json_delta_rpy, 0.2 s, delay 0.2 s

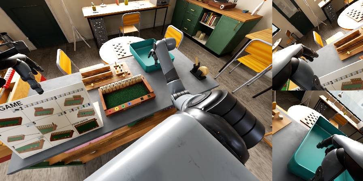R 592 -534 115, 3 2 -100, 97 -23 3, 71, tips 17 -13 122, 29 105 124, 6 44 76, -13 40 66. L 516 123 354, 0 0 -100, -100 0 0, 96, tips 17 13 122, 29 -106 123, 6 -107 125, -18 -107 121. Base. Head -34 54. Camera 111 -41 623, 49 -33 -81, -56 -83 0

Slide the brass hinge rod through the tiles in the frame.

{"right": {"position": {"x": 7.4, "y": 30.0, "z": -2.7}, "rotation": {"roll": 0.3, "pitch": 0.4, "yaw": -2.1}, "grip": 0.52, "thumb": {"thumb_x": 0.0, "thumb_y": 7.3, "thumb_z": -0.3}, "index": {"index_x": -0.4, "index_y": -7.6, "index_z": 0.0}}}
